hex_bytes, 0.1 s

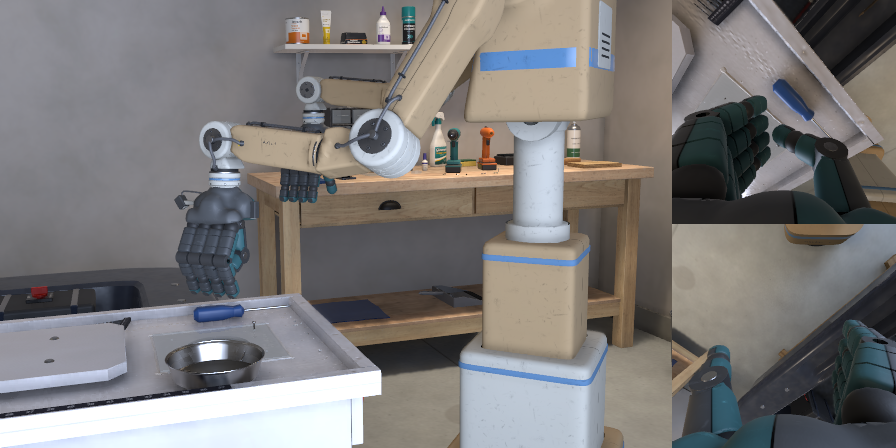R -60 227 2004, 0 100 0, -47 0 -89, 156, tips 0 -96 181, 43 93 184, 14 93 184, -14 93 184, -43 93 184. L -219 328 1385, -3 100 -7, 45 7 89, 5, tips 0 -3 171, 43 -34 183, 14 -34 183, -14 -34 183, -43 -34 183. Camera 415, 0 16 99, 100 2 0

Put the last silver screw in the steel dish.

8008008008008008000008008008008008008008008008008008008008008008007967FD7F182E83BA40F8D800800800800800800800800800800800800800800800
